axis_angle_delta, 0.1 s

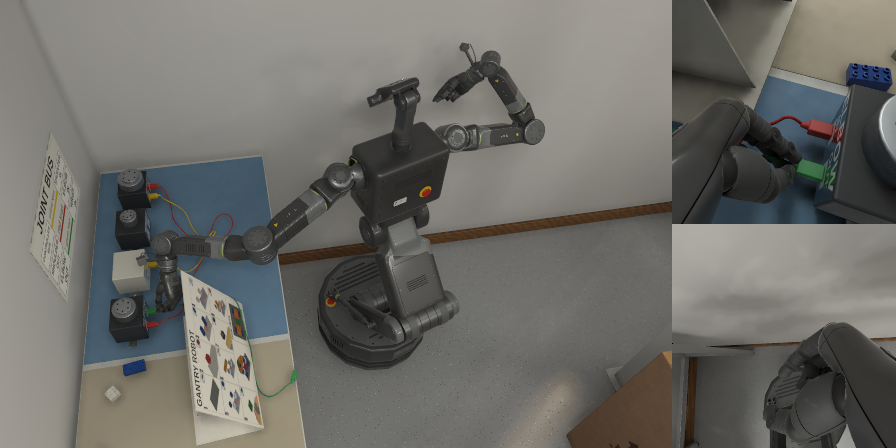R 197 -289 315, -6 84 -54, 72 -34 -61, 18, tips 15 24 124, 15 70 126, 6 43 74, -10 40 66, -21 39 60. L -7 873 38, -1 57 -82, 93 30 20, 0, tips 13 -42 123, 24 -53 127, 6 -51 126, -10 -41 63, -21 -40 57. Base. Camera -1027 830 1652, 52 -31 -79, -47 -88 3

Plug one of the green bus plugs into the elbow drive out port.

right position: 0.1 0.2 0.0; rotation: -1.00 0.09 0.02 0.2; gripper: 1.8; thumb: 0.0 0.0 0.0; index: 0.0 0.0 0.0; middle: 0.0 0.0 0.0; ring: 0.0 0.0 0.0; little: 0.0 0.0 0.0
left position: 0.5 0.7 -0.2; rotation: 0.41 -0.34 -0.84 1.0; thumb: 0.3 -0.4 -0.1; index: -0.2 0.8 -0.3; middle: 0.0 0.5 -0.2; ring: 0.0 0.0 0.0; little: 0.0 0.0 0.0
base: 0.0 0.0 0.0
